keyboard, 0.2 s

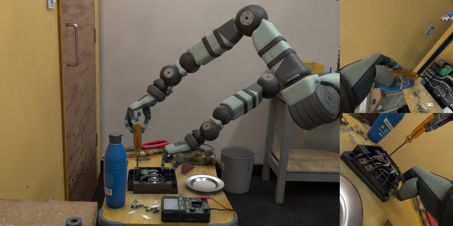R 7 535 1243, -31 95 -3, -94 -31 -14, 7, tips 13 25 104, 13 51 106, 6 38 53, -9 36 46. L -89 368 1166, -1 98 -20, 100 2 3, 16, tips 12 -25 104, 20 -51 105, 5 -56 105, -9 -36 47. Camera 566, 1 26 97, 100 -3 0

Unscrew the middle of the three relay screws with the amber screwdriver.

R> x7 L> a2 r1 q19 x15
